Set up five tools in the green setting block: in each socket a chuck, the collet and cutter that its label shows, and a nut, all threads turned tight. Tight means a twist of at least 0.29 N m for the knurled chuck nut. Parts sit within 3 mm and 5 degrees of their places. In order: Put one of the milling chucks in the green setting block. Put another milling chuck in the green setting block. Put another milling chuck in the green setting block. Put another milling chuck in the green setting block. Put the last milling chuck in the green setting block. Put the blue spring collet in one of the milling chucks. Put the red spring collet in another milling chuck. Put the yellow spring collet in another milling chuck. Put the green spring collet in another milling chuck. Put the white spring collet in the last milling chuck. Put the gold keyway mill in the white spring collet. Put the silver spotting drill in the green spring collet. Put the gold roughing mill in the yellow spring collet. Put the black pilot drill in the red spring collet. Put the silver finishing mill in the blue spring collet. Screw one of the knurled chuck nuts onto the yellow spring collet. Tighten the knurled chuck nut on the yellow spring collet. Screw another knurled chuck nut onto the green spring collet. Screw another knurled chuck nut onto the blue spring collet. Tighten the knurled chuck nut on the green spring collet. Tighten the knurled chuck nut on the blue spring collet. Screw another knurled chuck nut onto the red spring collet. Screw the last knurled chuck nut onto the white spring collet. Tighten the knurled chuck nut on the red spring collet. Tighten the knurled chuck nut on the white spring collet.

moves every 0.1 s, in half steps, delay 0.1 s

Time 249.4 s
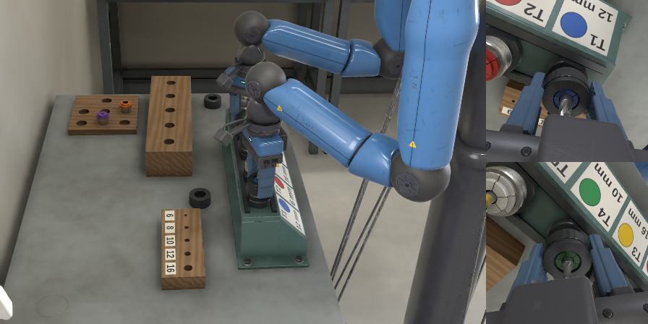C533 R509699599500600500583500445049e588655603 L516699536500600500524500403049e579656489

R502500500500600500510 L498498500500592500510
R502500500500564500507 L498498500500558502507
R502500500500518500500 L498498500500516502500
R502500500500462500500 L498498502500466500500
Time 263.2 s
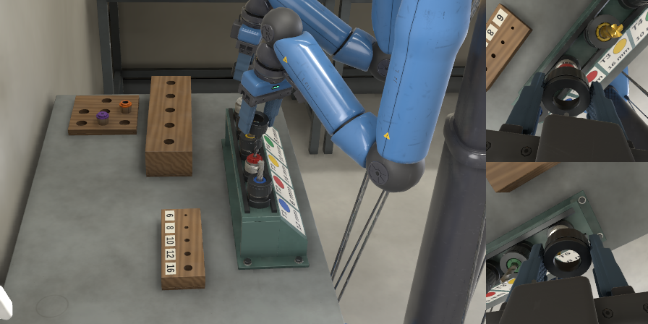C533 R506679623482598506520498598049e586656599 L513676558485597516581503558049e570656496

hold
hold
hold
R500514498496502494500 L502514498496500496500
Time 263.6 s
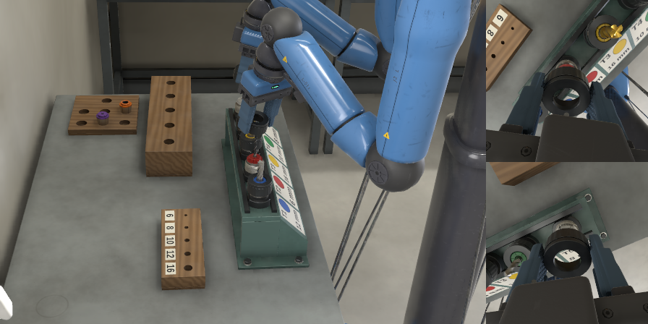C533 R507680621482598505517498599049e588655599 L513676558485597516581503558049e570656496

R502532498495502486500 L502530498491500491500
R502548500494500477500 L502544498485500487500
R502556500494500475500 L502554498483500483500
R502552500495500484500 L502556498485500485500
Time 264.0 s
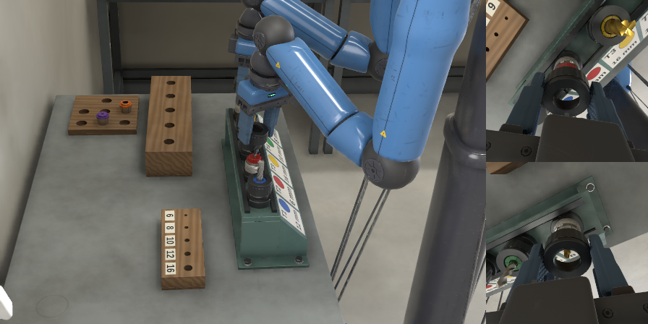C533 R507688621494600501517500599049e584656600 L513684558492599508582502558049e568656498

R502542498 L502550498489500489500
R502530498500500498500 L504540498
R504520498 L502530498498500500500
L502522498
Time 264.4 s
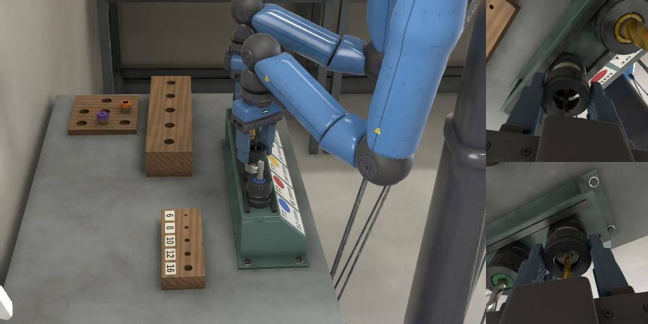C533 R507697621501600500517500599050e583656600 L513695558499600501582500558049e566656500

R500502500 L500516500
L500510500
L500502500
hold
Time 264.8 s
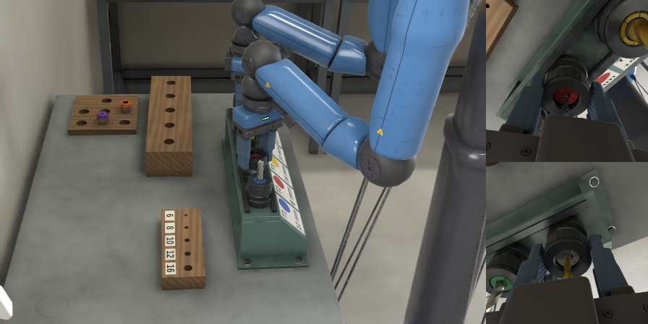C533 R508698621500600500517500599049e583656600 L514698557499600501582500558050e567656499

hold
hold
R500502500500546500500 L500502500500544500500
R500502500500592500500 L500502500498588500500
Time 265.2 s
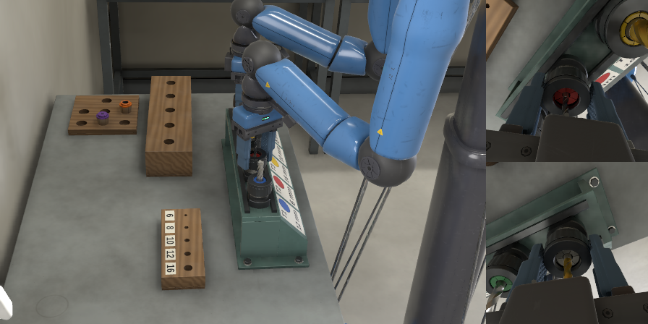C533 R508698621500600500522500598049e583656600 L514698557499600501584500554049e567656499

R500502500500608500500 L500502500498602500500
R500502502500610500500 L500502500498604500500
R500502502500610500500 L500502500498604500500
R500502502500610500500 L500502500498604500500
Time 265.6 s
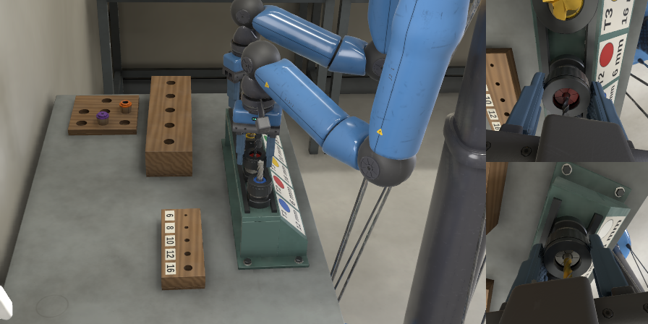C533 R508698621500600500586500551049e583656600 L513698557500600500598500480050e567656500

R500502502500610500500 L500502500500606500500
R500502502500612500500 L500502500500606500500
R500502502500612500500 L500502500500604500500
R500502502500610500500 L500502500500604502500
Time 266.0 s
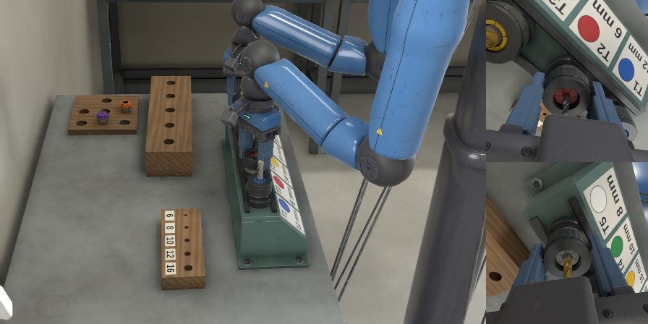C533 R507698621500600500595500470049e583656600 L513698557500600500554500416049e566656500

R500502502500610500500 L500502500500604502500
R500502502500610500500 L500502500500604500500
R500502502500610500500 L500502500500604500500
R500502500500604500510 L500504500500598500510
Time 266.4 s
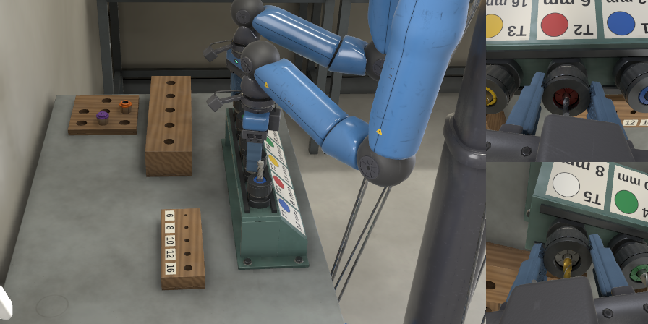C533 R507698621500600500542500409049e583656600 L513698557500600500479500402049e566656500

R500502500500566500507 L500504500500562500507
R500502500500518500500 L500502500500516500500
R500502500500460500500 L500502500500460500500
R500500500500414500500 L500500500500414500500
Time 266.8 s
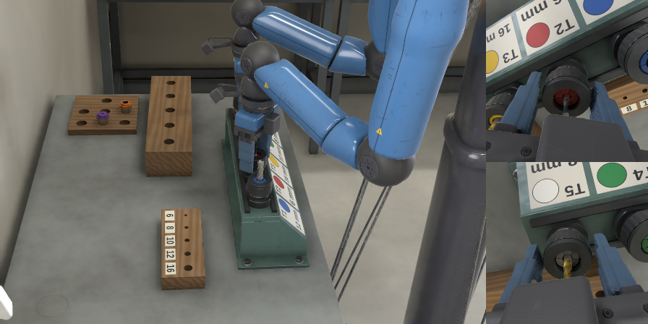C533 R507698621500600500510500401057e583656600 L513698557500600500450500413056e566656500

R500498500500396500500 L500500500500396500500
R500498500500394500500 L502500500500392500500
R500498500500394500500 L502498500500392500500
R500500500500392500500 L500498500500392500500
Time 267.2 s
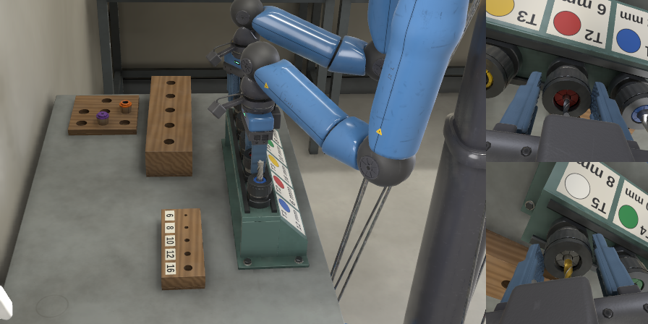C533 R507698621500600500578500437056e583656600 L514698557500600500527500404056e566656500

R500500500500392500500 L500500500500392500500
R500500500500394500500 L500500500500392500500
R500500500500394500500 L500500500500392500500
R500500500500392500500 L500500500500392500500
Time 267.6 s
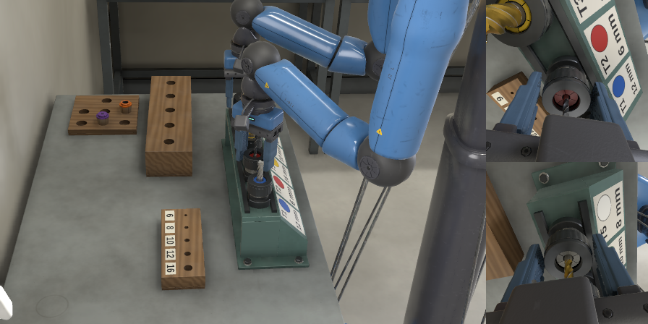C533 R507698621500600500599500514056e583656600 L514698557500600500589500455056e567656500

R502500500500392500500 L500500500500392500500
R502500500500394500500 L500500500500392500500
R500500500500394500500 L500500500500392500500
R500498500500394500500 L500500500500392500500
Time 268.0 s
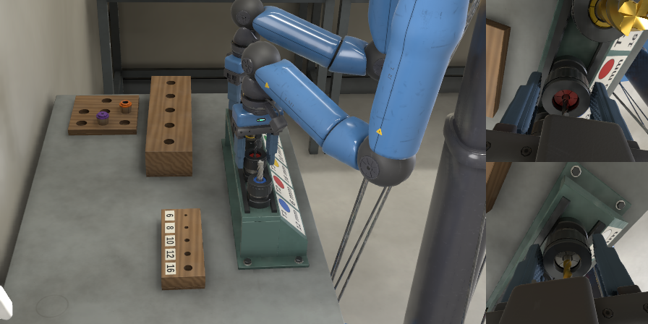C533 R508698621500600500557500582056e583656600 L514698557500600500594500535056e567656500

R500498500500392500500 L500500500502392498500
R500500500500392500500 L500498500502392500500
R500500500500394500500 L500498500500392500500
R500500500500394500500 L500500500500392500500
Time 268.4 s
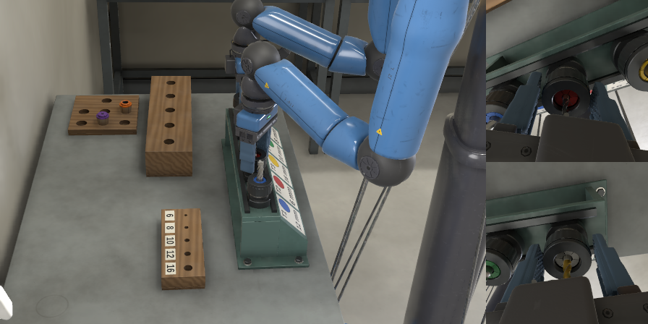C533 R507698621500600500478500598056e583656600 L513698557500600500537500593056e567656500

R500500500500392500500 L500500500500392500500
R500500500502392500500 L502500500500392500500
R500500500502392500500 L500500500500392500500
R500500500500394500500 L500500498502392500500
